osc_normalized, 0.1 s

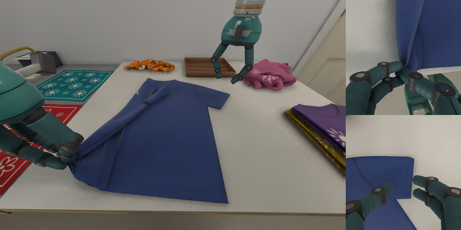R 562 -171 883, 0 0 -100, -50 -87 0, 29, tips 0 -24 146, 12 22 147, -12 23 147. L 292 166 873, -1 -13 -99, -13 -98 13, 0, tips 0 3 141, 12 -9 145, -12 -3 144. Base. Head 0 42. Camera 192 0 1049, 74 0 -67, 0 -100 0

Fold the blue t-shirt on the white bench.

[0.000, 0.000, 0.000, 0.000, 0.000, 0.000, 0.54, 0.000, 0.000, 0.000, 0.000, 0.000, 0.000, 0.000, 0.000, 0.000, -0.008, -0.009, -0.001, 0.063, 0.000, 0.002, 1.00, 0.000, 0.000, 0.000, 0.000, 0.000, 0.000, 0.000, 0.000, 0.000, 0.000, 0.000, 0.000, 0.000, 0.000]
